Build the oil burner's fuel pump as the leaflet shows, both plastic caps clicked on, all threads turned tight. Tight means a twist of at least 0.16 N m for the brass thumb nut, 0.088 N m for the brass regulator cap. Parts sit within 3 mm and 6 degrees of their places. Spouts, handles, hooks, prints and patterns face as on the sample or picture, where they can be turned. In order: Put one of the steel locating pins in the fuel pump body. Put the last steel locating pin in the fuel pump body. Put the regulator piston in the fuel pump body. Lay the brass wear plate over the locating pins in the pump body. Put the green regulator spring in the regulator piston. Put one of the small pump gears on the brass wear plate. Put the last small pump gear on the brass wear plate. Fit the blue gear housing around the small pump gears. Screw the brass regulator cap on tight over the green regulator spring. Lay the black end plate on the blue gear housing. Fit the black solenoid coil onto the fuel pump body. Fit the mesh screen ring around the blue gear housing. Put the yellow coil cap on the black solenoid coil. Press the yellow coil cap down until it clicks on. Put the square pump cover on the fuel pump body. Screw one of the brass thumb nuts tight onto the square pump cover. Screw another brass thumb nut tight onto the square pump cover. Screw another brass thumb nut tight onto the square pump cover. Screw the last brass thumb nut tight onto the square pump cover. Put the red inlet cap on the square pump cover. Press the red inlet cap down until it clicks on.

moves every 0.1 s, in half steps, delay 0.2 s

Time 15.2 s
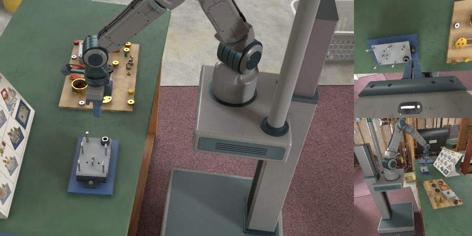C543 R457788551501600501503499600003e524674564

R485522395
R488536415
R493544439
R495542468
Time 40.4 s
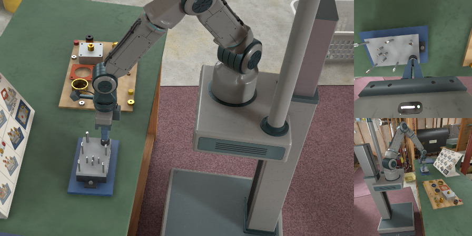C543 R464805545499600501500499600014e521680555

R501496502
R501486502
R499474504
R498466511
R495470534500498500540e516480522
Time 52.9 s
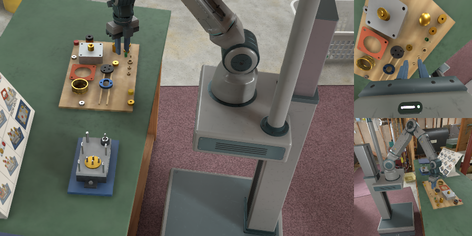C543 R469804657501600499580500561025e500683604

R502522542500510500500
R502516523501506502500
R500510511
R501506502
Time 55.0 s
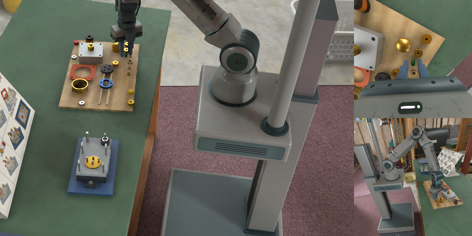C543 R471819672500600500586500551025e492694618

R500502500500500500497
hold
R500502500500500500497
hold
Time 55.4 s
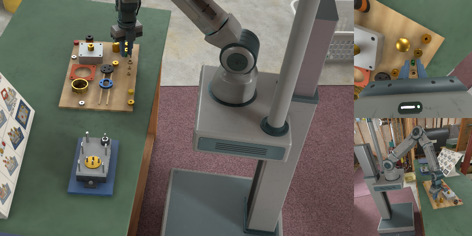C543 R471819672500600500586500551019e493694618

R500502500500500500497
hold
R500502500500500500497
hold
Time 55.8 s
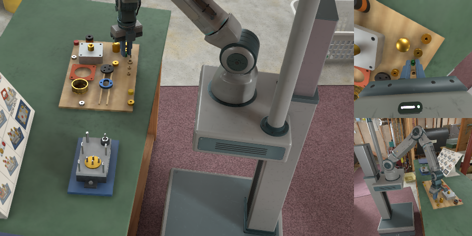C543 R471819672500600500586500551013e493694618

R500502500500500500497
hold
R500496500
R500484500e503490486
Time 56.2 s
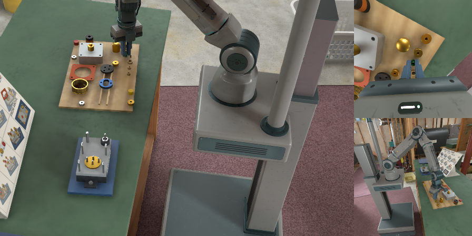C543 R471819672500600500586500551010e493694618

R500472494
R500466483
R500466458
R496470431
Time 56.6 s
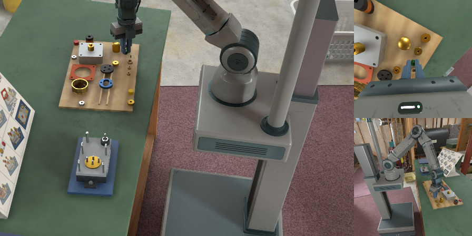C543 R471815671500600500586500551010e493693616

R495474404
R495476393
R496478389
R494480389e535470421
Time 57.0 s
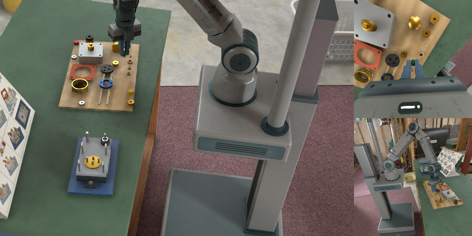C543 R470808656500600500586500551010e498686606

R493480388
R495480387
R495482387
R495484387
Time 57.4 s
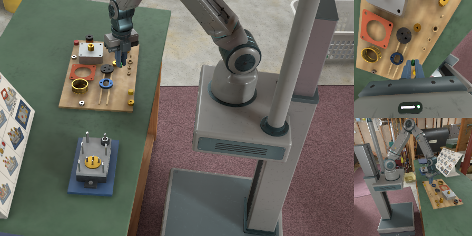C543 R469803633500600501586500551010e505679590

R493484388
R495486387e543488438
R495486387
R494486385
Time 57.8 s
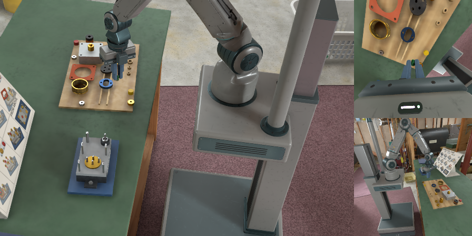C543 R467799610500600501586500550010e513675578

R493486388
R493488388
R495490387
R495490387499500498500e535506449
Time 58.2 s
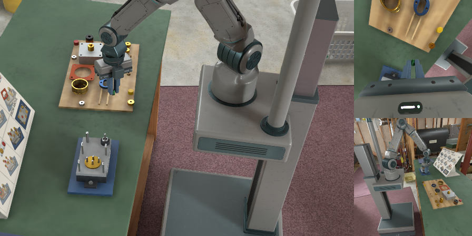C543 R466796587500600501586500550010e522674566

R493492388e530510449
R493494388e529514451
R495498400
R497500416
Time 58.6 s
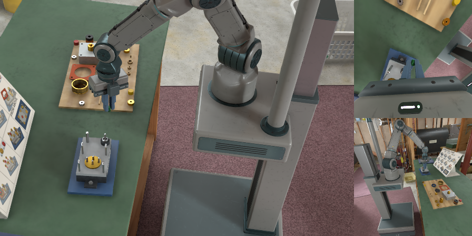C543 R465794564500600501586499550010e528676556

R496504437
R498510458
R497510475
R498508490
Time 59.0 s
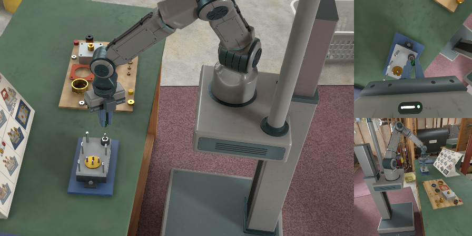C543 R464794548500600501586499550010e531679548

R499506496
R500504500
hold
hold
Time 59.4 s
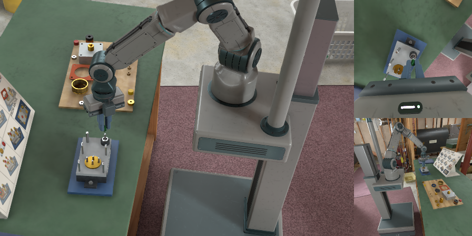C543 R464795545500600501586500550010e531680546

R501510502
R501516502
R501518502
R500516500
R500524500
